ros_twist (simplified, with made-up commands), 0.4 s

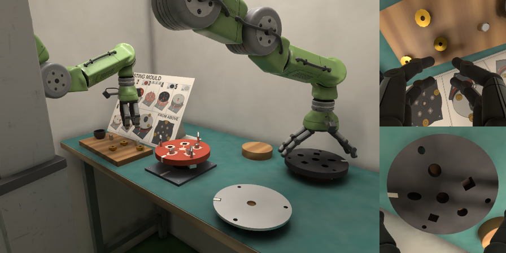R 551 -453 57, 0 0 -100, -46 89 0, 126, tips 19 -101 127, 18 102 129, -18 102 129, -18 -101 130. L 431 197 101, 0 -1 -100, 57 82 -1, 26, tips 18 21 147, 18 -20 146, -18 -21 147, -18 21 146. Base. Camera -304 -528 406, 81 50 -30, 52 -85 -2

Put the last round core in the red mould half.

right_twist: {linear: {x: 0.000, y: 0.001, z: 0.000}, angular: {x: 0.00, y: 0.00, z: 0.00}}
right_gripper: {position: 0.126}
right_thumb: {thumb_x: 0.000, thumb_y: 0.000, thumb_z: 0.000}
right_index: {index_x: 0.000, index_y: 0.000, index_z: 0.000}
right_middle: {middle_x: 0.000, middle_y: 0.000, middle_z: 0.000}
right_ring: {ring_x: 0.000, ring_y: 0.000, ring_z: 0.000}
left_twist: {linear: {x: 0.000, y: 0.191, z: -0.067}, angular: {x: -0.01, y: 0.01, z: -0.70}}
left_gripper: {position: 0.026}
left_thumb: {thumb_x: 0.000, thumb_y: 0.000, thumb_z: 0.000}
left_index: {index_x: 0.000, index_y: 0.000, index_z: 0.000}
left_middle: {middle_x: 0.000, middle_y: 0.000, middle_z: 0.000}
left_ring: {ring_x: 0.000, ring_y: 0.000, ring_z: 0.000}
cmd_vel: {linear: {x: 0.000, y: 0.000}, angular: {z: 0.000}}
